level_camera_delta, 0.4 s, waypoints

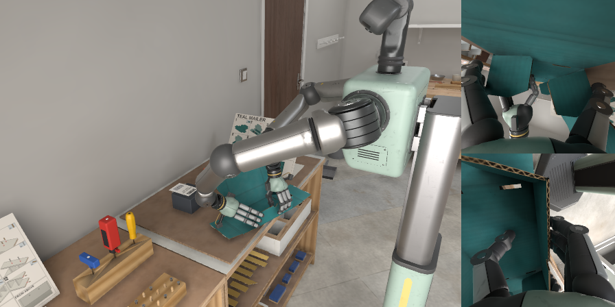R 187 793 1207, 15 97 -18, 60 -23 -76, 45, tips 0 -49 145, 23 13 146, 0 13 146, -23 16 147. L 37 791 1175, 66 61 43, -61 10 79, 126, tips 0 97 131, 23 -90 138, 0 -93 136, -23 -94 135. Base. Camera 1654, -1 40 92, 100 3 0

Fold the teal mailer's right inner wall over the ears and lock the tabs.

R501508500497499497504t500494501i500496499m500497499r500500500 L500501501500500500500t500477517i500510506m500504503r500504503 B500500500
